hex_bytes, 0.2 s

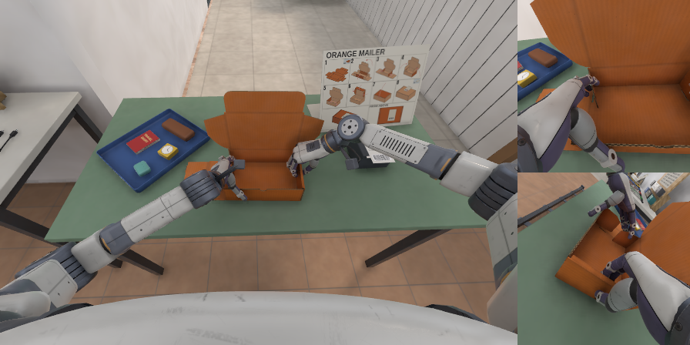R 137 576 412, -9 100 1, -100 -9 2, 6, tips 15 36 123, 23 57 124, 6 57 124, -10 43 55, -22 42 51. L -64 574 382, 47 87 16, 33 0 -95, 96, tips 14 28 113, 25 -125 112, 2 -126 113, -12 -118 115, -28 -115 95. Base. Head 0 55. Camera 1404, 0 81 58, 100 0 0

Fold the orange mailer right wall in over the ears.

7F97F68477EE7EE7F8FFF800800800800800800800800800800800800800800800800800800800800800000800800800800800800800800800800800800800800800800800800800800
